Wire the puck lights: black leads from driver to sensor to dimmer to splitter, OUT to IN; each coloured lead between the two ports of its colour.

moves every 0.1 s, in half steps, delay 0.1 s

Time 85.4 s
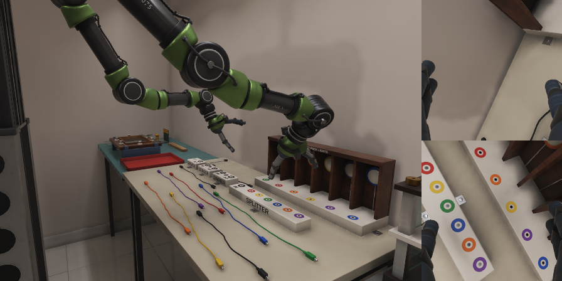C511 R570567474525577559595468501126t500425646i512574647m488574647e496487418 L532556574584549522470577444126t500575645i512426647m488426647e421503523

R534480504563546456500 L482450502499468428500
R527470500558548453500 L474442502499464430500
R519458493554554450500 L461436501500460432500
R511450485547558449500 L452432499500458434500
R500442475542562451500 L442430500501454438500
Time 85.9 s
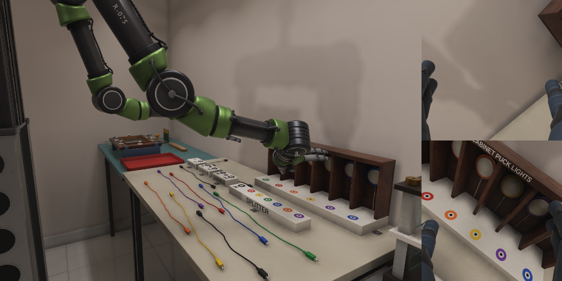C511 R578561474566533567573450453126t500425646i512574647m488574647e477503409 L527544576590504544525578443126t500575645i512426647m488426647e405511512

R491436465536566452500 L432430500502450442500
R480432453530570456500 L422432502500444449500
R473430439525574461500 L416436502499442455500
R464430427519578467500 L410438503496438460500
R457430416514580474500 L406444504492436467500
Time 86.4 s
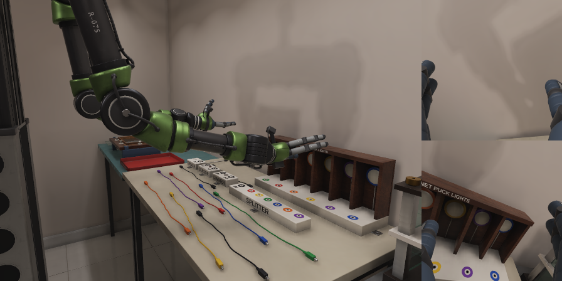C511 R577547465596494529522450416126t500425646i512574647m488574647e453512405 L512529577561473574571559462126t500575645i512426647m488426647e392514502

R458438420512572481500 L417452504490442476500
R463454431508558492500 L433468504488454484500
R468464446503546497500 L448478505489464490500
R474468453502538500500 L456480505492470492500
R474464453504538501500 L456480505490468492500
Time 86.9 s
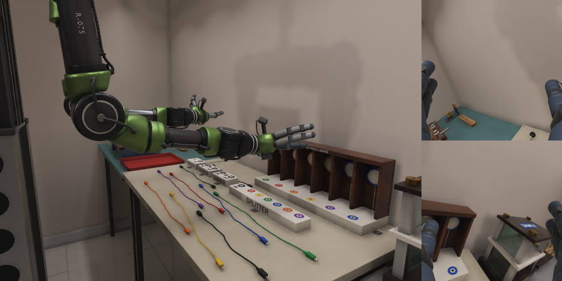C511 R570536449597484483478455414126t500425646i512574647m488574647e439514401 L496521579527472592588545488126t500575645i512426647m488426647e386514498

R464456437505550505500 L443476504484460492500
R451448419509564510500 L426472501473448492500
R439442410511572520500 L417470498463442493500
R431444410515574527500 L415470496455440494500
R426442417519572536500 L419468489450444498500
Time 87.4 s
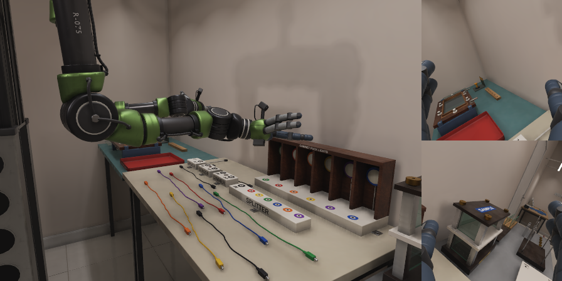C511 R561527433583493445448456427126t500425646i512574647m488574647e435514400 L481516579493488599591540511126t500575645i512426647m488426647e386514497

R425442428525568543500 L424466484442448500500
R424434440531562550500 L428458476436454499500
R424428451536554553500 L431450471432460498500
R431424463539542550500 L437444470433470496500
R440424472538530544500 L445442470439478494500
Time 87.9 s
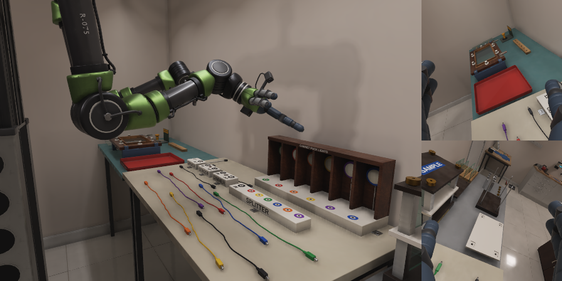C511 R544514418547530417435448444126t500425646i512574647m488574647e440514403 L465509575460530587585548523126t500575645i512426647m488426647e393514500

R454432478533520535500 L455446476451486493500
R467442483525512525500 L465454482464492494500
R481462488516508515500 L475468490479496497500
hold
hold
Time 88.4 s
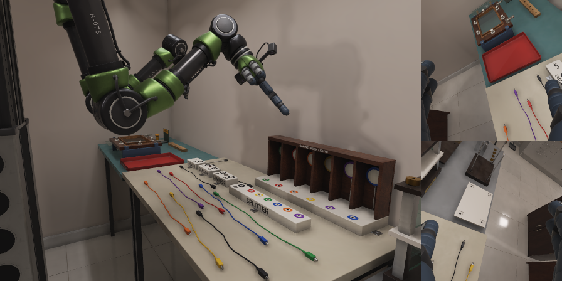C511 R536504414529554421440446441126t500425646i512574647m488574647e449512409 L457501571456555571585550514126t500575645i512426647m488426647e402513504

R498496499
hold
R498498499
hold
hold
R497498497
L496498499
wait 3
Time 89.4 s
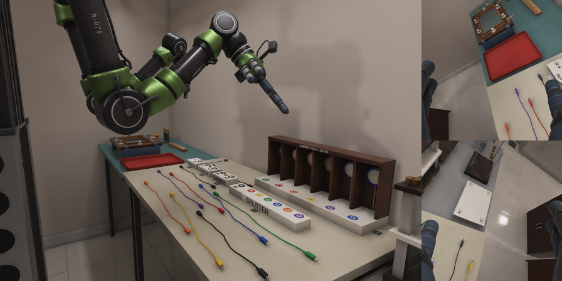C511 R536503414528555421440446441126t500425646i512574647m488574647e450512409 L457500571455556570585550514126t500575645i512426647m488426647e402512504

hold
R498504499 L500504498
R498512499e502512501 L500512498e504512501
R496522499e502524501 L498522499e504524501
R498532499e503536503 L498532499e504536501
R498542500e502544501 L498542500e502544501
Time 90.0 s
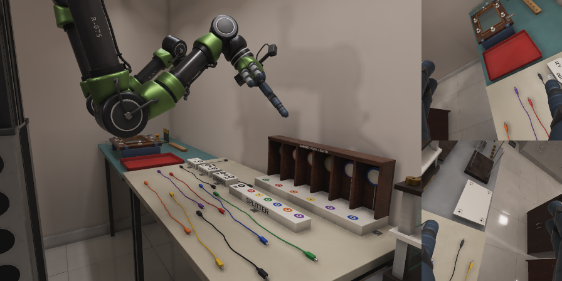C511 R536506414528555421440446441126t500425646i512574647m488574647e450514409 L457503570455556570585551514126t500575645i512426647m488426647e402514504

R498552500e500550500 L498552500e500550500
R498562499e498554499 L498562499e496554499
R498562499e498554499 L498562499e498554499
R498560499e498554499 L498560499e498554499
R498554499e500552500 L498556499e500552500
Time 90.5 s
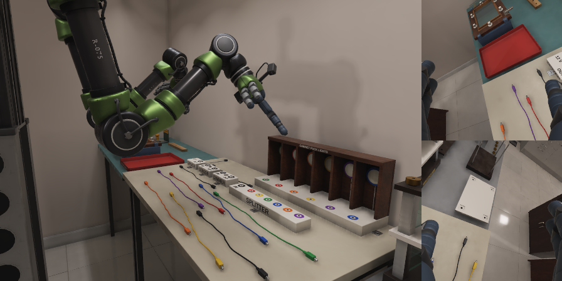C511 R536518414528555421440446441126t500425646i512574647m488574647e449525408 L457515571455556570585551514126t500575645i512426647m488426647e402525504

R498550499e502552501 L498550499e502552501
R498550499e502552501 L498550499e504552501
R498552499e502552501 L498550499e502552501
R498550499e502552501 L498550499e502552501
R498552499e502552501 L498552499e502552501
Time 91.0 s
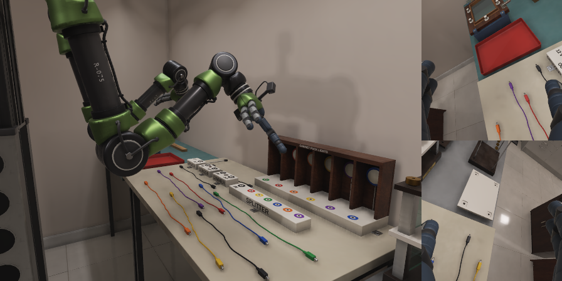C511 R536529414528555421440446441126t500425646i512574647m488574647e449536408 L457526571455556570585551514126t500575645i512426647m488426647e401536504

R498550499e502552501 L498552499e502552501
R498554500e502552501 L498554499e502552501
R498552500e502552501 L498552500e502552501
R498550500e502552501 L498550500e504552501
R498550499e502552501 L498550499e504552501
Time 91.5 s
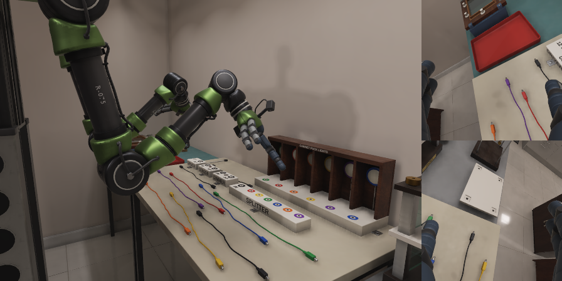C511 R536541414528555421440446441126t500425646i512574647m488574647e449547408 L457538571455556570585551514126t500575645i512426647m488426647e401547504

R498552499e502552501 L498552499e502552501
R498554499e502552500 L498554499e502552501
R498554499e502552501 L498552499e502552501
R498552499e502552501 L498552499e502552501
R500550498e502552501 L498550499e504552501
